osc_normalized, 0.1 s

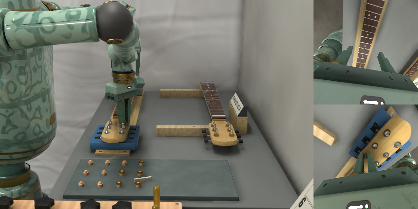R 365 33 52, 0 0 -100, -62 -79 0, 12. L 343 314 141, 0 0 -100, 100 0 0, 75. Base. Camera 502 -1183 469, -3 96 -29, 100 3 -1

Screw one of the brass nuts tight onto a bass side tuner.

[0.000, 0.000, 0.000, -0.002, 0.002, -0.319, 1.00, 0.000, 0.000, 0.000, 0.000, 0.000, 0.000, -0.37, 0.000, 0.000, 0.000]
